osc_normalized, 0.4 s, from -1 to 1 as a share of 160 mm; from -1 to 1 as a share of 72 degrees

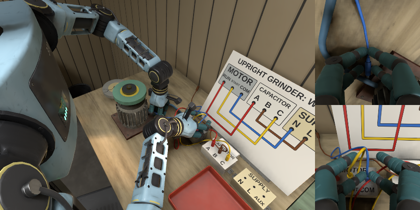R 507 39 890, 84 24 -48, 28 -96 1, 29, tips 19 -23 131, 19 22 131, -19 8 127, -19 -9 127. L 399 197 816, -2 3 -100, -72 -69 -1, 0, tips 19 7 131, 19 -8 131, -19 -14 130, -19 15 130. Base. Camera 216 -342 1453, 22 66 -72, 95 -33 -2

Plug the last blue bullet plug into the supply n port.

[0.000, 0.000, 0.000, 0.000, 0.000, 0.000, -0.01, 0.000, -0.101, 0.000, 0.000, 0.086, 0.003, 0.000, 0.132, 0.034, 0.000, -0.131, 0.033, 0.000, 0.000, 0.000, 0.000, 0.000, 0.000, 1.00, 0.000, 0.000, 0.000, 0.000, 0.000, 0.000, 0.000, -0.049, 0.006, 0.000, 0.017, 0.001, 0.000, 0.000, 0.000]
